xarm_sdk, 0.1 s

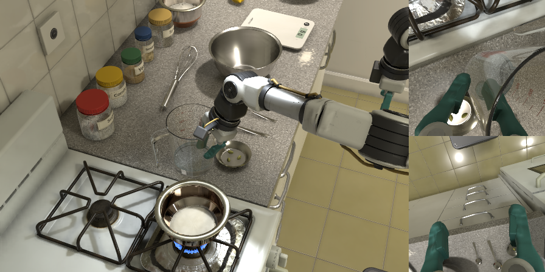R 339 -34 206, 0 0 -100, 0 100 0, 72. L 694 126 93, 36 17 -92, 80 -57 21, 16. Camera 405 854 939, 26 -65 -72, -93 -36 -1
right.set_servo_cartesian([339.0, -33.9, 206.2, -179.9, 0.0, 179.9])
right.set_gripper_position(850)
left.set_servo_cartesian([693.8, 125.7, 92.5, 167.4, -19.7, 59.0])
left.set_gripper_position(191)

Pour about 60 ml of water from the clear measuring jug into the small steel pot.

right.set_servo_cartesian([339.1, -34.1, 206.2, -179.9, 0.0, 179.9])
left.set_servo_cartesian([694.1, 125.6, 100.3, 167.4, -19.7, 59.0])
left.set_gripper_position(0)
